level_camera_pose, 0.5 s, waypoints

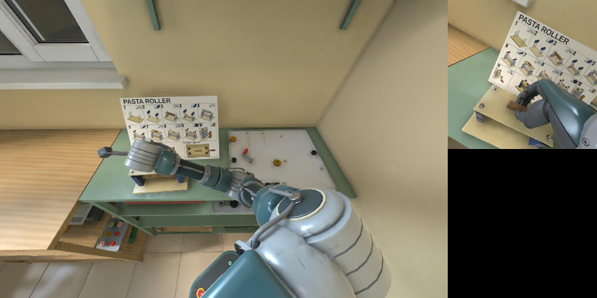R -280 490 337, -26 97 1, -8 -3 100, 8, tips 16 35 124, 25 59 125, 7 59 125, -10 43 56, -22 42 51. Base. Head -39 50. Camera 618, 0 77 64, 100 0 0
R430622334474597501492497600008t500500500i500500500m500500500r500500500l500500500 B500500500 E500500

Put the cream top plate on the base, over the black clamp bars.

R430623334474597501492497600000t501521492i498490496m499489495
